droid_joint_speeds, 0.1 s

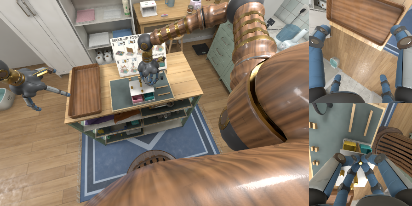R joints 44 93 -117 106 94 -67 -81, 581 -216 1025, -13 1 -99, -76 64 10, 9, tips 0 -15 178, 15 0 178, 0 14 179, -15 0 179. L joints 69 70 -86 119 56 -89 101, 664 352 1161, 40 3 -91, -52 -81 -26, 195, tips 0 110 179, 110 0 179, 0 -110 179, -110 0 179. Torso joints 498. Camera 63 -25 1728, 44 -19 -88, -40 -91 -1

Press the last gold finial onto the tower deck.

[0.00, 0.00, 0.00, 0.00, 0.00, 0.00, 0.00, 1.00, 0.000, 0.000, 0.000, 0.000, 0.000, 0.000, 0.000, 0.000, 0.000, 0.003, 0.011, 0.007, 0.00, 0.00, 0.00, 0.00, 0.00, 0.00, 0.00, 0.00, 0.000, 0.000, 0.000, 0.000, 0.000, 0.000, 0.000, 0.000, 0.000, 0.000, 0.000, 0.000, 0.000]
